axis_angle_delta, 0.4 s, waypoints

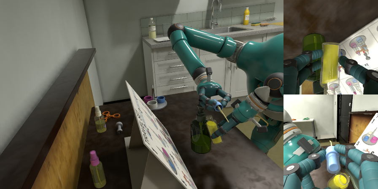R 500 0 204, 55 83 -10, 83 -55 3, 13, tips 0 -15 144, 12 14 145, -12 17 146. L 516 15 106, 44 -50 -75, 89 38 26, 28, tips 0 23 144, 12 -22 146, -12 -22 146. Base. Camera 1008 403 527, -45 -80 -39, -84 53 -11

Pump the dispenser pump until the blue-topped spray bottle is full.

right position: 0.0 0.0 -1.8; rotation: 0.16 0.80 0.58 0.3; gripper: 0.0; thumb: 0.0 2.5 -1.3; index: 0.0 -2.1 -1.0; middle: 0.0 -2.2 -1.0
left position: 0.0 0.0 0.0; gripper: 1.4; thumb: 0.0 -3.1 -1.6; index: 0.0 2.4 -1.0; middle: 0.0 2.6 -1.0
